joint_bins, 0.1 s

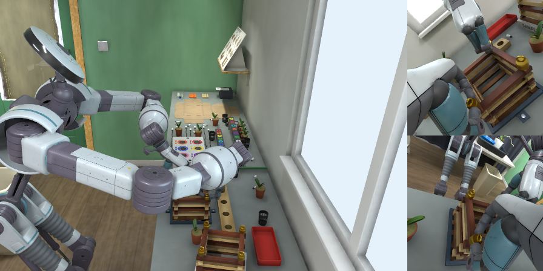R joints 110 28 -92 79 120 -94 -105, 698 -62 117, 0 -1 -100, -91 42 -1, 6, tips 24 38 132, 27 76 134, 9 54 91. L joints 98 48 -86 136 38 -85 78, 567 65 116, 0 1 -100, -98 18 1, 6, tips 25 -38 132, 27 -77 134, 9 -53 89. Torso joints 442. Base. Camera 602 -1278 976, 5 91 -42, 100 -4 3

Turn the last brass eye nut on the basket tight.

126 138 130 138 126 151 160 0 128 129 128 128 127 128 128 129 126 132 134 126 123 145 154 88 0 127 127 127 128 130 128 128 128 127 128 128 128 128
